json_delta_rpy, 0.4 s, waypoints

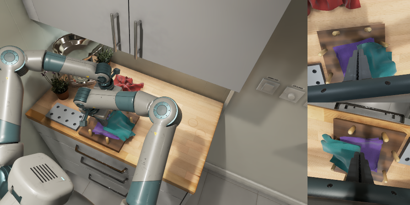R 491 109 119, 22 -9 -97, -3 99 -10, 2. L 595 114 120, 6 -10 -99, 4 -99 10, 2. Base. Camera 17 -306 1092, 57 20 -79, 41 -91 6

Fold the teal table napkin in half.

{"right": {"position": {"x": 1.6, "y": 23.0, "z": -18.3}, "rotation": {"roll": -0.7, "pitch": 1.7, "yaw": -0.4}}, "left": {"position": {"x": 1.3, "y": 22.2, "z": -18.2}, "rotation": {"roll": -0.4, "pitch": 1.7, "yaw": 0.0}, "grip": 0.04}, "base": {"forward": 0.0, "left": 0.1, "turn_left": 0.0}}
